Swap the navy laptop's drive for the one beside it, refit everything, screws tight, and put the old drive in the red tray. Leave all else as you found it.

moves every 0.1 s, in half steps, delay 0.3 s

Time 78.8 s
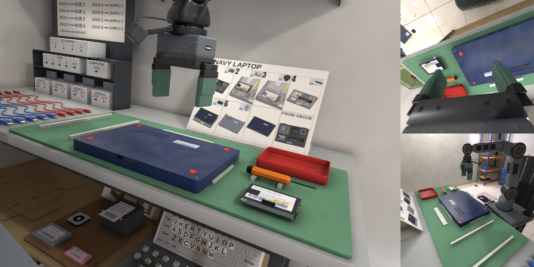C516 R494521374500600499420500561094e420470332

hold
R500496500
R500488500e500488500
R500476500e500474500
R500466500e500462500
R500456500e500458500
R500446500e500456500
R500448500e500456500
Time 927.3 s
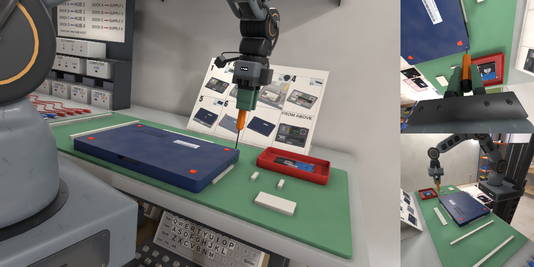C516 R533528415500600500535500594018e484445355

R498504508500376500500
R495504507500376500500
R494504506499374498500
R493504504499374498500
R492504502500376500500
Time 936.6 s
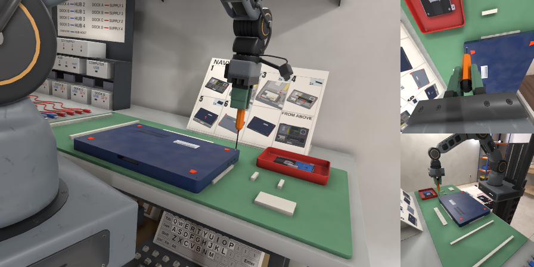C516 R529528417500600500476500403018e482444355

R502500495500426500500
R502498499500470500500
R502496499
R500494500
R500492500
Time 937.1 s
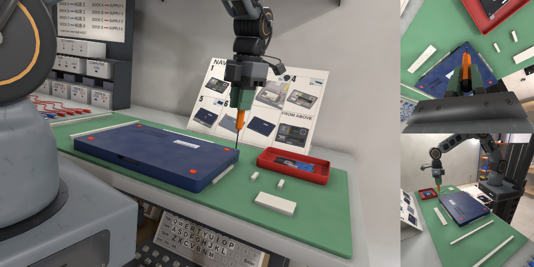C516 R530528415500600500560500420018e482443354

R500492500
R500490500
R500488500
R500490500
hold
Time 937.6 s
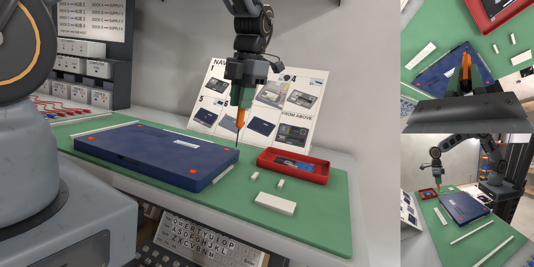C516 R530527415500600500561500421018e481443354

hold
hold
R499502503500546500500
R498502505500592500500
R498500508500612500500
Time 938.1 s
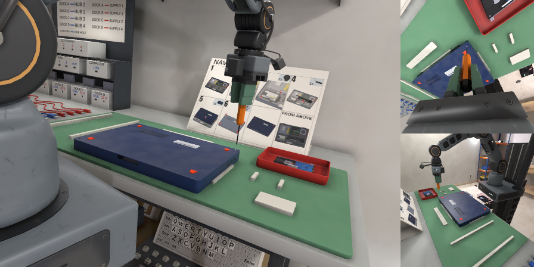C516 R530525415500600500561500421018e481442354

R498500508500612500500
R501500506500614500500
R504500507501614502500
R504498507501614502500
R506500506500614500500
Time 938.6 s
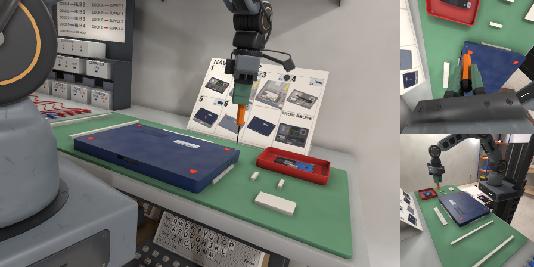C516 R529526417500600500472500404018e481443355

R507500505500614500500
R508500502500614500500
R507500501501614502500
R506500499501614502500
R508500498500614500500
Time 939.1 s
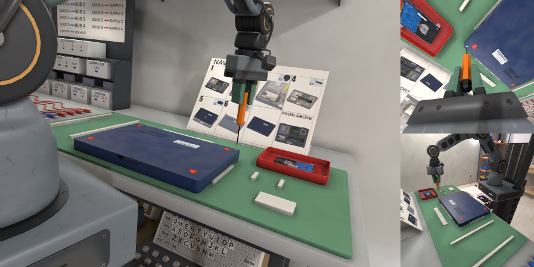C516 R531525418500600500403500476018e482445356

R508500498498614501500
R507500496500614500500
R506498494500614500500
R502498492500614500500
R502500492501614502500
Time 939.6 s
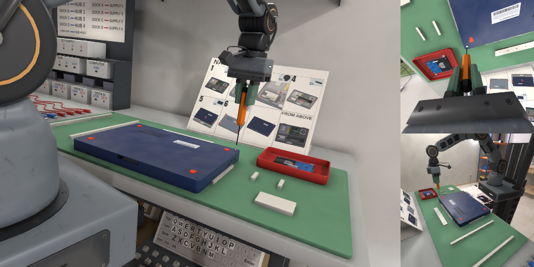C516 R533526418500600500430500571018e483445356

R501500493501614502500
R500500491500616500500
R498500492500614500500
R496500493500614500500
R494498494500614500500
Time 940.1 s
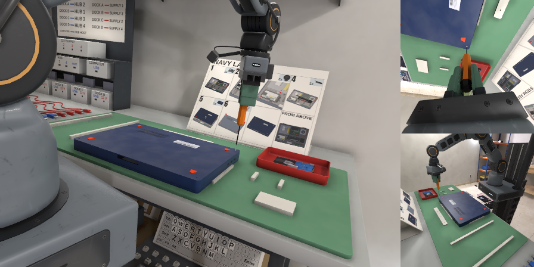C516 R533526415500600500526500596018e483444355

R493500495500614500500
R492500498500614500500
R493500499500614500500
R493498499500614500500
R491498500501608502500
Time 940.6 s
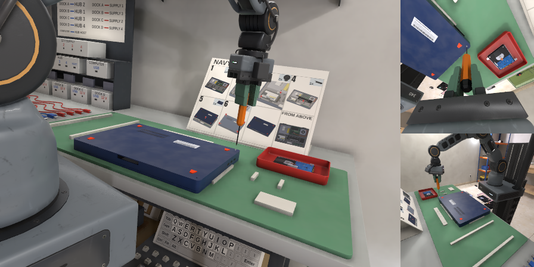C516 R532526414500600500596500526018e482443354

R494500501501568502500
R498500501500526500500
hold
hold
R500500500
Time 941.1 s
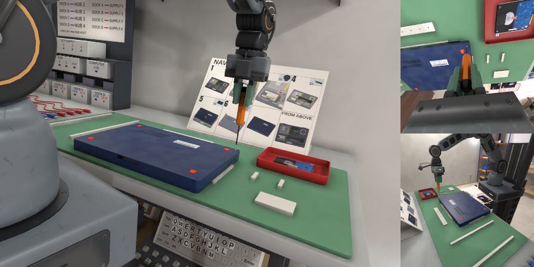C516 R530525414500600500590500456018e481442353

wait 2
R500506500
R500512500
R500512500
R500510500
R500508500
R500506500500492500500
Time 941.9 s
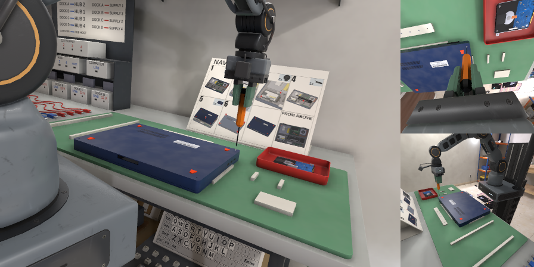C516 R530527414500600500590500456018e482443354

R503504498500452500500
R506504499500406500500
R509504500500382500500
R508504502500376500500
R508506502500374500500
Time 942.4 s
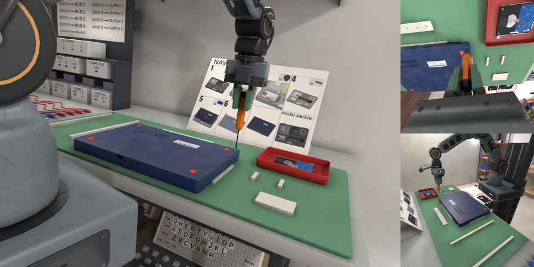C516 R531528414500600500597500477018e482444354

R507506505500374500500
R506506506500376500500
R504504507499376498500
R502504508499374498500
R502504508500374500500
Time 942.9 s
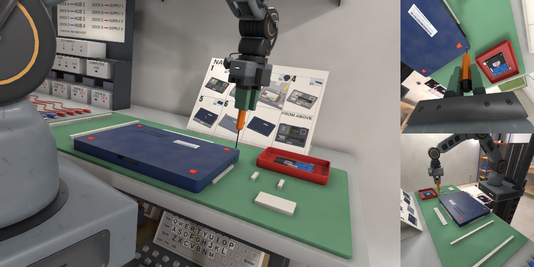C516 R533528415500600500563500577018e484445355

R499504507500376500500
R497504506500376500500
R495504507499374498500
R494504506499374498500
R493504504500376500500
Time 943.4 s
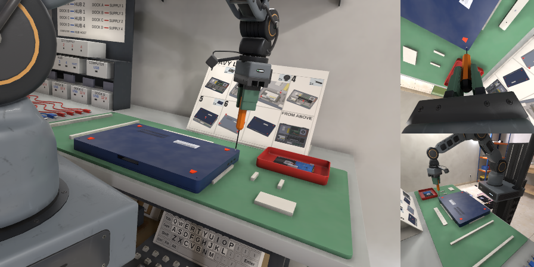C516 R533528417500600500458500591018e484446356

R492504502500376500500
R491504500499374498500
R490504499499374498500
R493504495500374500500
R494504494500376500500
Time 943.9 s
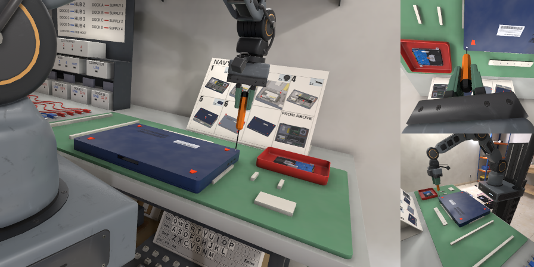C516 R531528418500600500400500502018e483446357

R494504494500376500500
R496504493499374498500
R498504492499374498500
R500504491500376500500
R502504492500376500500
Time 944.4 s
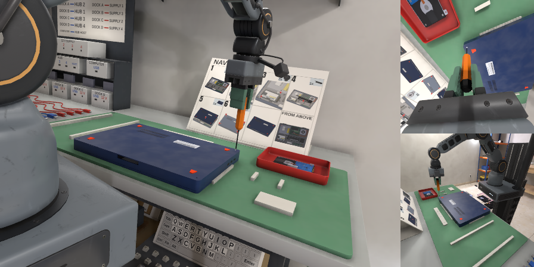C516 R530528417500600500455500411018e482444356

R502504492500384500500
R502500495500424500500
R502498499500470500500
R502496499
R502494499
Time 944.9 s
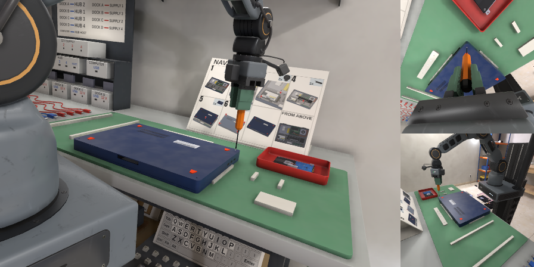C516 R530528415500600500556500417018e482443354

R500492500
R500492500
R500490500
R500488500
R500490500
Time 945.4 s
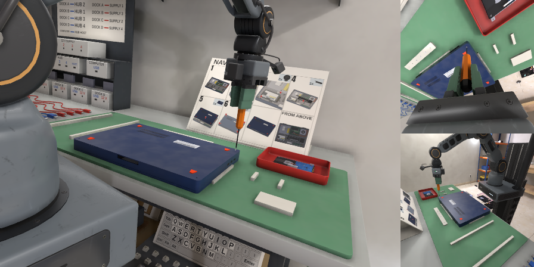C516 R530527415500600500561500421018e481443354

hold
R500500500
hold
R500500500500506500500
R499500503500546500500
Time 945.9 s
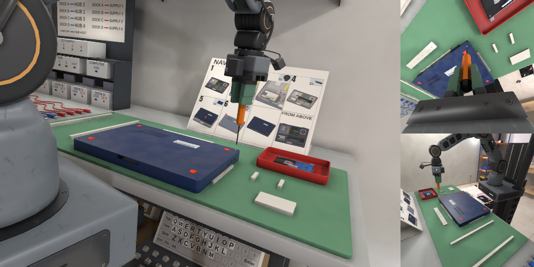C516 R530525415500600500561500421018e481442354

R497502506500588500500
R498502508500610500500
R499500507500612500500
R501500506500614500500
R502500508501614502500
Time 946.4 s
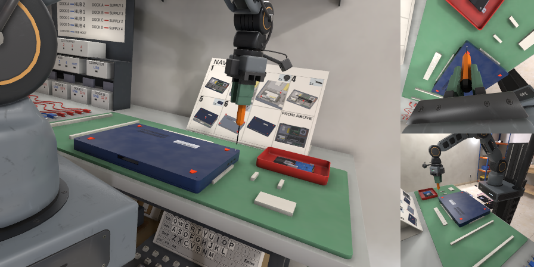C516 R529526416500600500523500403018e481443354

R504498507501614502500
R506498506500614500500
R506500503498614501500
R508500502500614500500
R510500501500614500500
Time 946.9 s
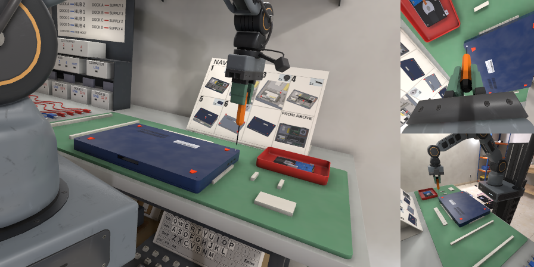C516 R530525418500600500421500439018e482444355

R509500500501614502500
R506500499501614502500
R507500496500614500500
R506498494500614500500
R506500494500614500500
